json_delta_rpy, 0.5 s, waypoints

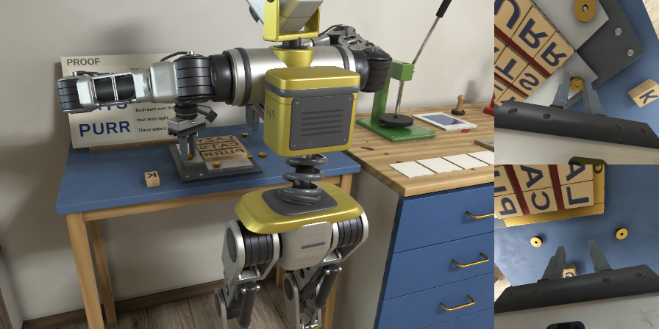R 407 -40 76, 0 -1 -100, 100 9 0, 41. L 305 199 39, 0 0 -100, -57 82 0, 24. Base. Camera -779 378 490, 87 -29 -41, -32 -95 1

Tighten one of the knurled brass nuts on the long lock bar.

{"right": {"position": {"x": 0.0, "y": 0.1, "z": 0.3}}, "left": {"position": {"x": 0.0, "y": -0.2, "z": -0.1}, "rotation": {"roll": 0.0, "pitch": -0.1, "yaw": -68.9}, "grip": 0.13}, "base": {"forward": -0.1, "left": 0.0, "turn_left": 0.0}}
